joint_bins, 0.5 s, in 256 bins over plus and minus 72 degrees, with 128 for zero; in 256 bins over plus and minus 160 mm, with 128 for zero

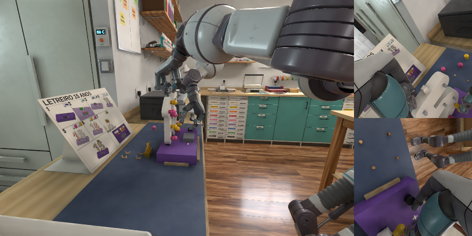R joints 151 39 -136 101 -34 50 -3, 734 -96 96, 42 68 -60, -78 -7 -63, 21, tips 20 29 154, 22 86 155, 9 54 93. L joints 130 31 -85 95 74 -70 43, 819 -23 249, 1 0 -100, -91 42 -1, 0, tips 30 -55 100, 26 -58 153, 8 -55 93. Torso joints 388. Base. Camera 683 716 354, 12 -96 -27, -99 -13 0

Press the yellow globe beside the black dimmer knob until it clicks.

124 126 137 123 112 144 129 31 129 129 128 128 126 128 128 128 128 128 128 128 128 128 128 128 0 128 128 128 128 127 128 128 128 128 128 128 128 128
